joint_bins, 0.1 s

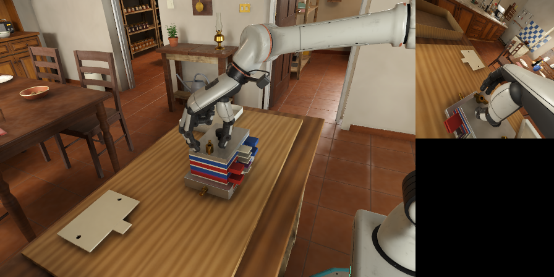R joints 1 -3 103 9 57 -57, 603 77 171, 1 1 -100, 87 49 1, 50, tips 21 31 177, 34 103 178, 9 102 178, -14 57 94, -30 56 85. Torso joints 379. Base. Camera 302 627 566, 41 -75 -52, -89 -46 -5

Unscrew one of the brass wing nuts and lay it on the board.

128 134 121 127 131 127 94 128 128 128 128 128 128 128 128 128 128 128 128 128 128 128 128 128 128 128
